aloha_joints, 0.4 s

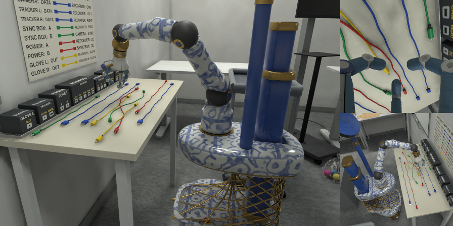R joints -62 40 -89 96 38 69 25, 538 -15 873, 21 -18 -96, 55 -79 27, 40, tips 0 -28 133, 24 14 133, -24 14 133. Torso joints 301. Base. Camera 74 1070 1156, 18 -92 -35, -98 -19 1
[-1.086, 0.706, -1.551, 1.676, 0.656, 1.202, 0.431, 0.28, 0.000, -0.028, 0.133, 0.024, 0.014, 0.133, -0.024, 0.014, 0.133, 0.301, 0.000, 0.000, 0.000]

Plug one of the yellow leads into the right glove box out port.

[-1.138, 0.774, -1.630, 1.728, 0.714, 1.195, 0.683, 0.28, 0.000, -0.029, 0.133, 0.023, 0.013, 0.132, -0.025, 0.014, 0.133, 0.301, 0.000, 0.000, 0.000]
